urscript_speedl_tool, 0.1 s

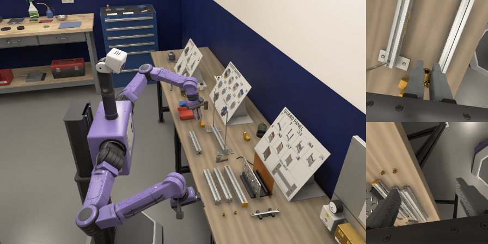R 17 1022 921, 31 90 30, -94 34 -5, 94. L 74 1000 1587, 22 96 -17, -93 15 -34, 15. Base. Camera 1138, -1 54 84, 100 2 0

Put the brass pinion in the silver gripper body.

speedl(in_tool([0.000, 0.000, 0.000, 0.00, 0.00, 0.00]), a=5) # right
rq_move(0) # right
speedl(in_tool([-0.125, -0.034, -0.046, 0.36, 0.25, -1.07]), a=5) # left
rq_move(255) # left
set_base([0.000, 0.000, 0.00])
